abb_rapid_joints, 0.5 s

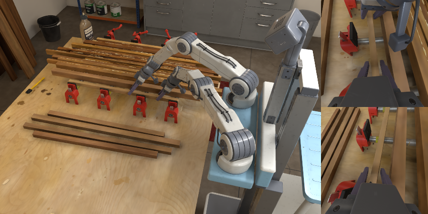R joints 24 69 72 65 26 -85, 900 -348 97, 55 20 -81, 12 -98 -16, 36. L joints -58 83 37 147 -43 -102, 723 -347 96, 50 -10 -86, -3 -99 10, 33. Torso joints 892. Camera 368 973 1297, 19 -70 -69, -97 -25 0
T_ROB_R: MoveAbsJ [23.5,68.7,72.2,65.4,26.3,-84.6], vmax, fine, tool0;
T_ROB_R: g_MoveTo 35.6;
T_ROB_L: MoveAbsJ [-57.7,82.6,37.2,147.3,-42.9,-101.8], vmax, fine, tool0;
T_ROB_L: g_MoveTo 33.0;
Set_torso [892.1];

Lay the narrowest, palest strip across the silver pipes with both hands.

T_ROB_R: MoveAbsJ [23.3,62.6,75.8,61.3,27.5,-79.9], vmax, fine, tool0;
T_ROB_L: MoveAbsJ [-57.5,74.7,46.4,146.3,-40.7,-102.0], vmax, fine, tool0;
